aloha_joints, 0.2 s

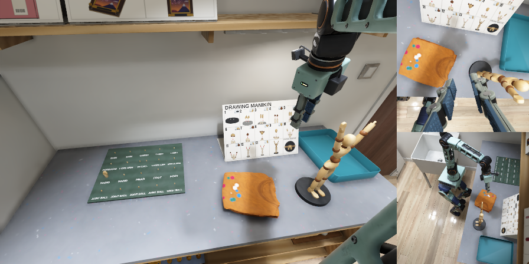R joints -27 -4 -40 101 -10 67 -44, 450 -145 1196, 23 -17 -96, 52 -81 27, 29. Torso joints 345. Base. Head 3 39. Camera 6 139 1492, 78 4 -63, 5 -100 0
[-0.470, -0.063, -0.699, 1.761, -0.170, 1.164, -0.775, 0.21, 0.345, 0.000, 0.000, 0.000, 0.050, 0.680]

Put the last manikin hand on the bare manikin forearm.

[-0.508, -0.047, -0.646, 1.797, -0.134, 1.160, -0.767, 0.21, 0.345, 0.000, 0.000, 0.000, 0.052, 0.680]
